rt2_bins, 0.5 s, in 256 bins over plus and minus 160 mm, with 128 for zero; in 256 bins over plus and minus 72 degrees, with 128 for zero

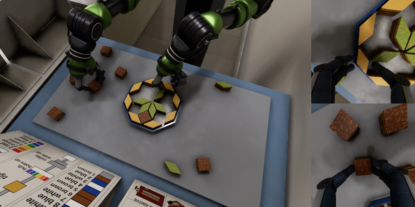R 553 -246 42, 0 0 -100, -96 27 0, 35, tips 0 -26 146, 12 26 147, -12 25 147. L 446 25 49, 0 0 -100, 74 -67 0, 41, tips 0 28 146, 12 -33 146, -12 -27 146. Base. Camera 783 116 587, -41 -17 -90, -39 92 0

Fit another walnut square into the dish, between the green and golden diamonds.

0 129 132 157 128 128 129 194 128 128 128 128 128 128 128 128 128 120 128 154 128 128 118 177 128 128 128 128 129 128 128 128 128 128 128 128
